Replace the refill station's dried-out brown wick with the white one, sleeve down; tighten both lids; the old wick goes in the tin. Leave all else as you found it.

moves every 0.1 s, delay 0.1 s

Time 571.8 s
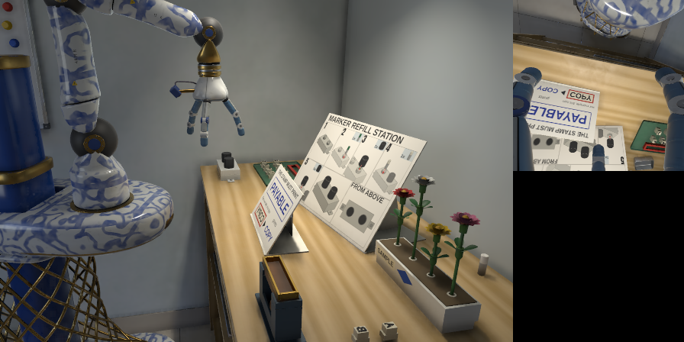C518 R473561504500600500513500599142t500418647i571541647m429541647e395478488

hold
B501503503
B503512511
B505524522
B507535533
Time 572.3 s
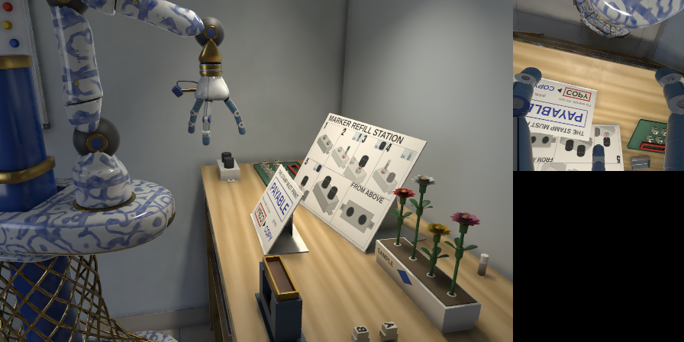C518 R474561512500600500509500600142t500418647i571541647m429541647e397478494

B508543541
B509549547
B510552549
B510553550
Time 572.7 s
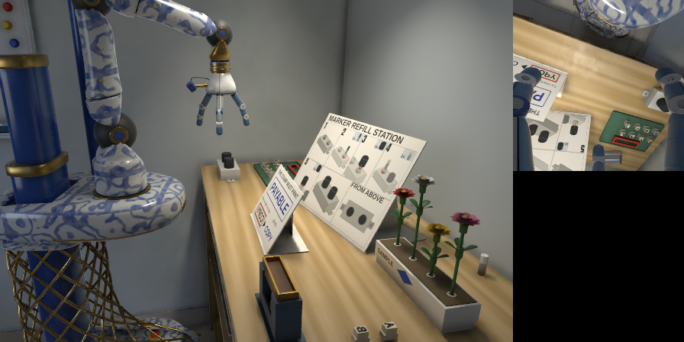C518 R477561544500600500496500600142t500418647i571541647m429541647e403478516

B509550548
B508544542
B507536534
B506527525
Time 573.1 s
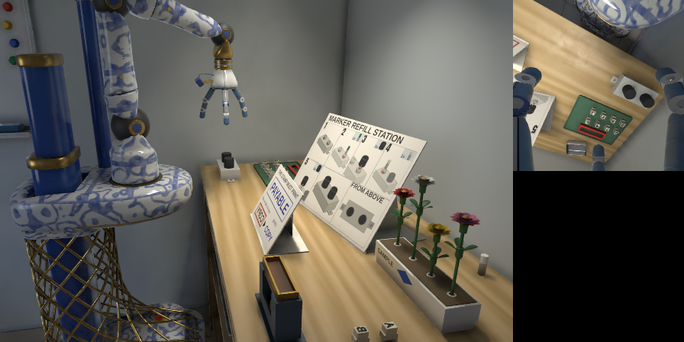C518 R475561575500600500483500599142t500418647i571541647m429541647e406477537

B504515513
hold
hold
hold
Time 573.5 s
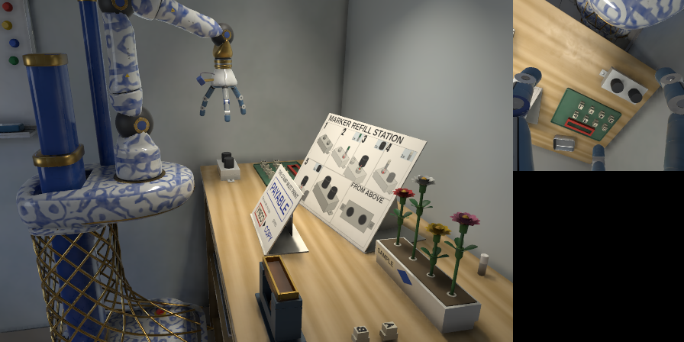C518 R475561580500600500480500598142t500418647i571541647m429541647e406477541

hold
hold
hold
R500502503500507500500t500505500i495497500m505497500
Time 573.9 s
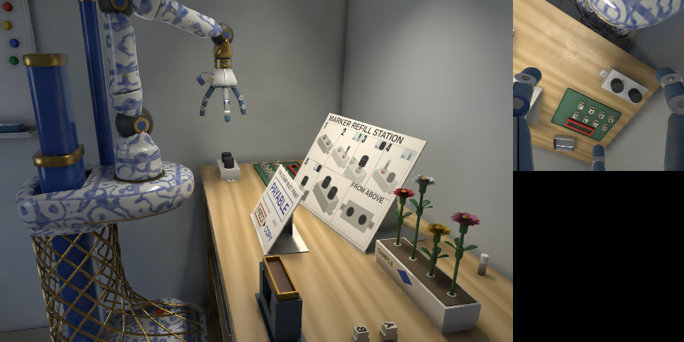C518 R475561580500600500481500598142t500418647i571541647m429541647e406478541

R500505506500515500500t500511500i491495500m509495500
R500508508500524500500t500512500i490494500m510494500
R499510511500532500500t500510500i491495500m509495500
R499512513500538500500t500507500i491495500m509495500
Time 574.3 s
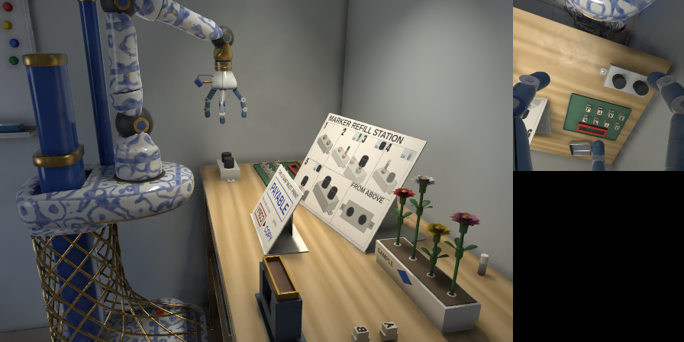C518 R475564583500600500508500600125t500430647i561535647m439535647e407477542

R500513515500542500500t500505500i491495500m509495500
R500513516500544500500t500505500i491495500m509495500
R500513515501544500500t500506500i491495500m509495500
R499514515501544499500t500507500i491494500m509494500
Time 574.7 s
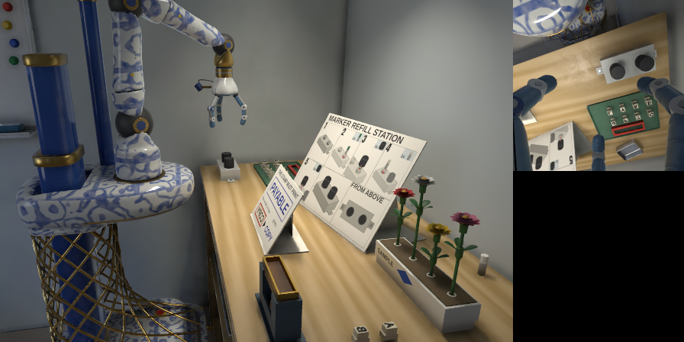C518 R474571591499600500572501569101t500438647i549529647m451529647e412477547

R499514515500544499500t500508500i491494500m509494500
R500514516500544500500t500508500i490494500m510494500
R500513516501544500500t500508500i490494500m510494500
R499513515501544499500t500508500i489494500m511494500
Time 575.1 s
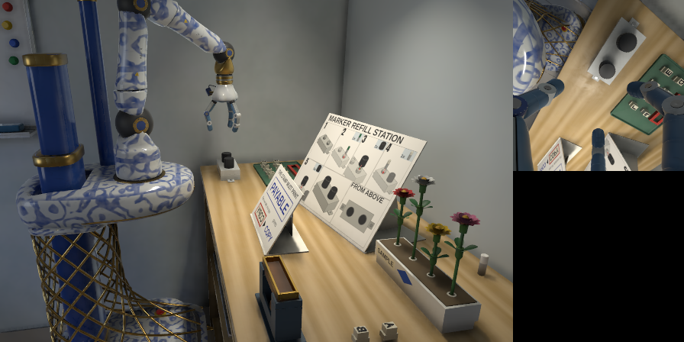C518 R474577597499600499600501509077t500448647i538522647m462522647e417478552

R499513515501544499500t500508500i489494500m511494500
R500514516501545500500t500511500i495497500m505497500
R500514515501545500500t500512499i494497499m506497499
R499513515501544500500t500513500
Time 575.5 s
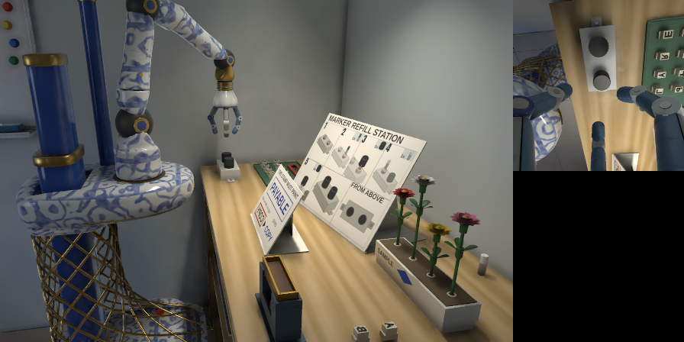C518 R474583604500600500583500445055t500460647i529517647m471517647e422479556

R499513516500544500500t500504499i493496498m507496498
R500514516500544500500t500513496i480488492m520488492
R499514515501544499500t500503500i500500501m500500501
R499513515501544499500t500512497i491495496m509495496
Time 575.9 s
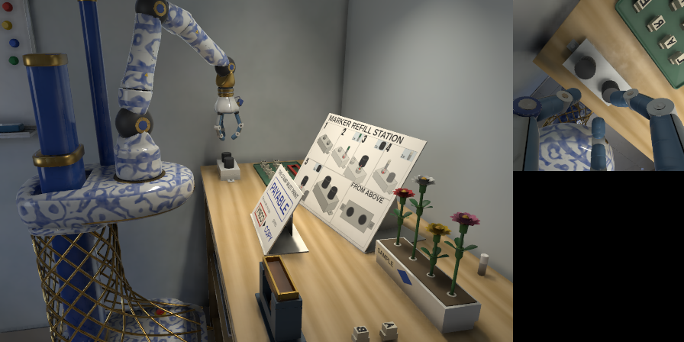C518 R473589611500600500531500405027t500472645i516509643m484509643e426481562

R499513515501543500500t500497502i510506504m490506504
R500512514500539500500
R499510511500533500500m491505503
R500507508501524499500
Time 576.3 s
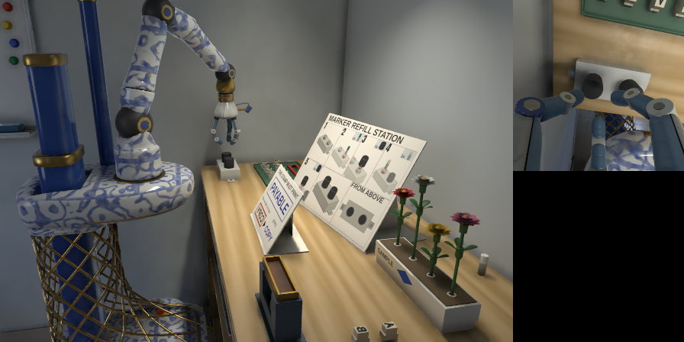C518 R473595617499600500473499404042t500470646i525514647m475514646e429483568

R500505506501516499500e498502508
R500502502500508500500
R500500501
hold
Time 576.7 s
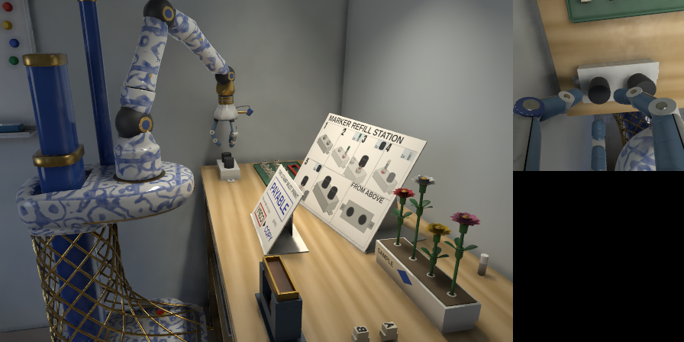C518 R473596619500600500459500409044t500469647i526515647m474515647e428484571

R500500500500500500500
R499501500500501500500
R498507499500502500500
R497514498500503500500
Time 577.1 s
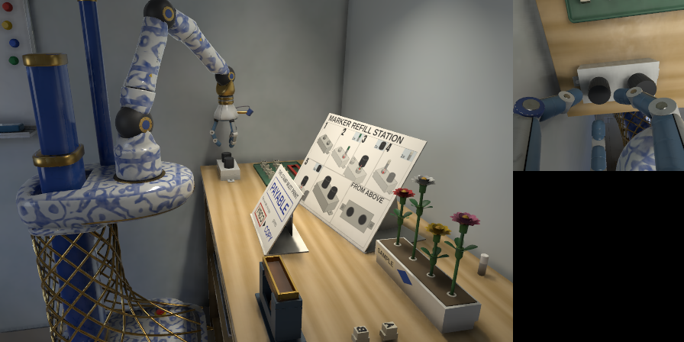C518 R472597618500600500458500409044t500469647i526515647m474515647e429484571

R497520498500505500500
R497523499500506500500
R498519499500505500500
R499513499500504500500
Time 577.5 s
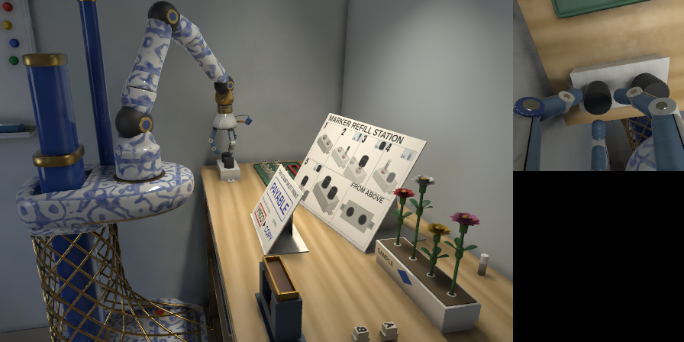C518 R471606618500600500451500413044t500469647i526515647m474515647e431486576

R500507500
hold
hold
hold
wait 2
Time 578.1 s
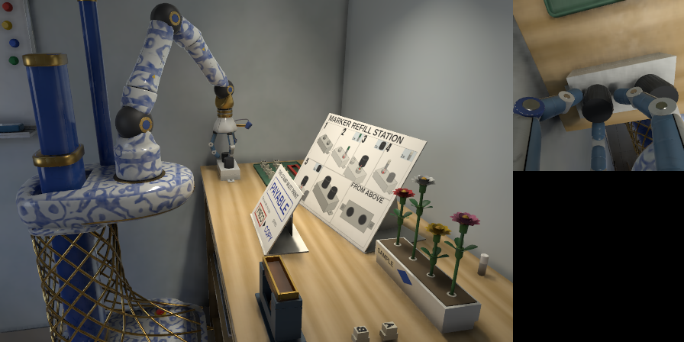C518 R471608618500600500449500414044t500469647i526515647m474515647e432487577

hold
R500499500
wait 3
R500500500500499500500t500505500i495497500m504498500
R500500500500498500500
R500500500500498500500t500505500i495497500m504498500
R500500500500497500500t500499500i495497500m504497500
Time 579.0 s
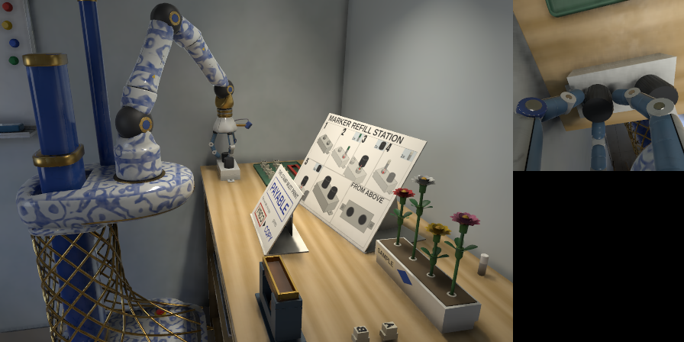C518 R471608618500600500451500413037t500473647i522513647m476514647e432487576

R499500500500497500500t500499500i499500500m504497500
R499500500500497500500m504497500
R500500500500495500500i500500499m505498500
R500500500500491500500t500505499i493496497m505498498
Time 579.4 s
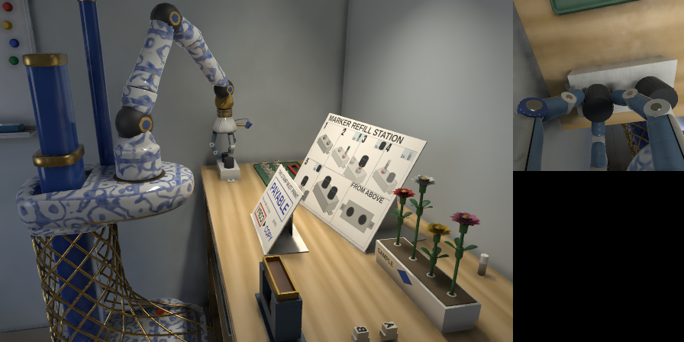C518 R471608618500600500455500410035t500472647i522513647m480511647e432487576

R500500500500482500500t500511496i485491493m512493494
R500500500500471500500t500513495i482488491m516492491
R500499500500458500500t500513495i482487491m517493491
R500499500500449500500t500514494i483483490m520494490
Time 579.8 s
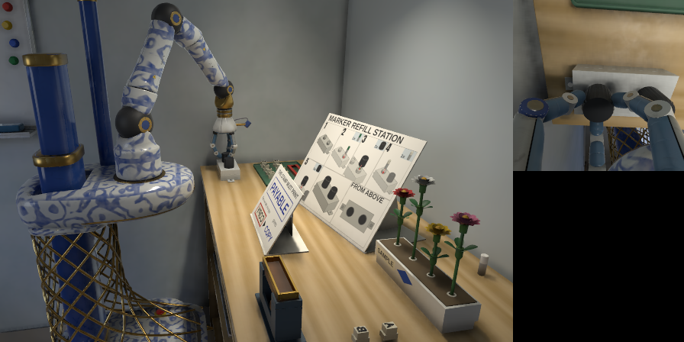C518 R471608618500600500488500401032t500474646i518516646m480507646e434487575

R500499500500446500500t500515493i482479488m523496489
R500499501500445500500t500516493i483477487m525496488
R500499501500445500500t500514494i484478489m522497490
R500499501500445500500t500515494i482477487m523494489
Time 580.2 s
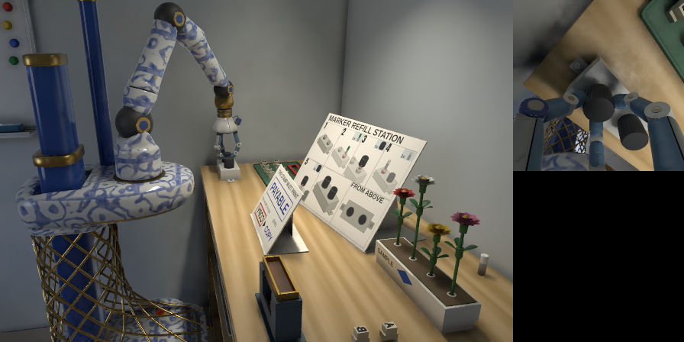C518 R471608618500600500564500423031t500475646i519516647m481509646e437487572

R500499502500445501500
R499499502500445501500
R499499502500445500500m522494489
R498499502500445500500
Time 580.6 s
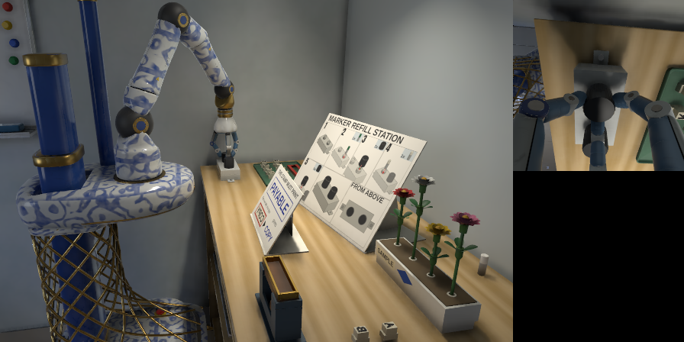C518 R472608618500600500600500496031t500476646i520516647m481509646e440487569

R497499502499445500500e512502491
R497499501499445501500i481476486m523494488
R497500501499446501500
R496500500499446501500
